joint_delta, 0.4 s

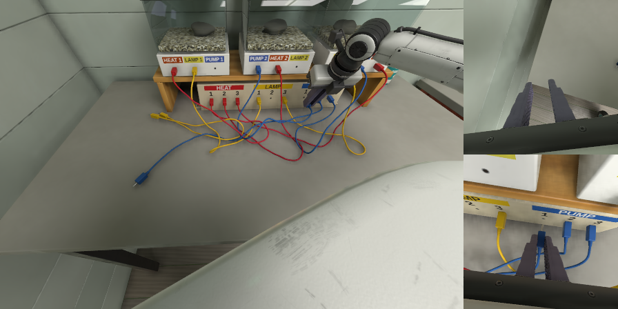R joints 95 88 -93 104 72 -72 44, 482 -531 63, 41 -19 -89, -41 -91 0, 13. L joints 149 79 -118 118 99 -94 37, 416 379 215, 38 0 -93, 0 -100 0, 30. Torso joints 389. Base. Head -27 51. Camera 138 -35 416, 56 -29 -78, -45 -89 0

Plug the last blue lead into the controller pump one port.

R495483501475499509494487 B500500500
